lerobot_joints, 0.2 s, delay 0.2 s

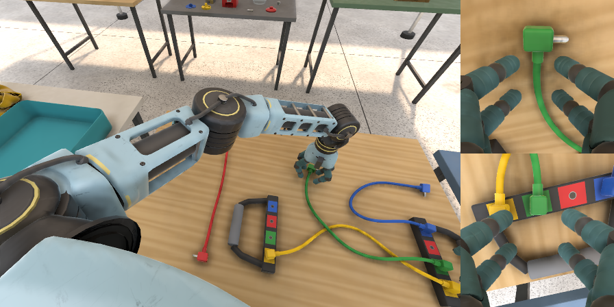R joints 71 76 -84 94 98 -73 5, 456 -379 74, 1 25 -97, 99 16 5, 42, tips 18 -29 131, 19 29 131, -19 29 131, -19 -29 131. L joints 81 -2 -103 46 -88 74 -38, 556 -2 29, 0 0 -100, 5 -100 0, 30, tips 18 23 131, 19 -23 131, -19 -24 131, -19 23 131. Torso joints 716. Base. Camera 119 36 589, 53 31 -79, 51 -86 0
{"right_j1.pos": 70.5, "right_j2.pos": 76.1, "right_j3.pos": -83.6, "right_j4.pos": 93.5, "right_j5.pos": 98.4, "right_j6.pos": -73.0, "right_j7.pos": 4.8, "right_grip.pos": 38, "right_thumb_x.pos": 18.1, "right_thumb_y.pos": -29.1, "right_thumb_z.pos": 130.8, "right_index_x.pos": 18.6, "right_index_y.pos": 29.3, "right_index_z.pos": 131.1, "right_middle_x.pos": -18.6, "right_middle_y.pos": 29.0, "right_middle_z.pos": 131.2, "right_ring_x.pos": -18.6, "right_ring_y.pos": -28.8, "right_ring_z.pos": 131.3, "left_j1.pos": 80.5, "left_j2.pos": -2.0, "left_j3.pos": -103.4, "left_j4.pos": 45.8, "left_j5.pos": -88.0, "left_j6.pos": 74.0, "left_j7.pos": -38.5, "left_grip.pos": 27, "left_thumb_x.pos": 18.3, "left_thumb_y.pos": 22.6, "left_thumb_z.pos": 130.9, "left_index_x.pos": 18.6, "left_index_y.pos": -23.4, "left_index_z.pos": 131.2, "left_middle_x.pos": -18.6, "left_middle_y.pos": -23.7, "left_middle_z.pos": 130.8, "left_ring_x.pos": -18.6, "left_ring_y.pos": 22.6, "left_ring_z.pos": 131.0, "t1.pos": 715.7, "forward.pos": 0.0, "left.pos": 0.0, "turn_left.pos": 0.0}

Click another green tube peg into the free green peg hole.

{"right_j1.pos": 70.5, "right_j2.pos": 76.1, "right_j3.pos": -83.6, "right_j4.pos": 93.5, "right_j5.pos": 98.4, "right_j6.pos": -73.0, "right_j7.pos": 4.8, "right_grip.pos": 38, "right_thumb_x.pos": 18.1, "right_thumb_y.pos": -29.4, "right_thumb_z.pos": 130.8, "right_index_x.pos": 18.6, "right_index_y.pos": 29.9, "right_index_z.pos": 131.0, "right_middle_x.pos": -18.6, "right_middle_y.pos": 29.6, "right_middle_z.pos": 131.1, "right_ring_x.pos": -18.6, "right_ring_y.pos": -29.3, "right_ring_z.pos": 131.2, "left_j1.pos": 78.6, "left_j2.pos": -4.8, "left_j3.pos": -103.4, "left_j4.pos": 39.4, "left_j5.pos": -88.0, "left_j6.pos": 73.1, "left_j7.pos": -41.8, "left_grip.pos": 13, "left_thumb_x.pos": 18.3, "left_thumb_y.pos": 14.3, "left_thumb_z.pos": 130.9, "left_index_x.pos": 18.6, "left_index_y.pos": -15.3, "left_index_z.pos": 131.2, "left_middle_x.pos": -18.6, "left_middle_y.pos": -17.2, "left_middle_z.pos": 130.8, "left_ring_x.pos": -18.6, "left_ring_y.pos": 14.6, "left_ring_z.pos": 131.0, "t1.pos": 715.7, "forward.pos": 0.0, "left.pos": 0.0, "turn_left.pos": 0.0}
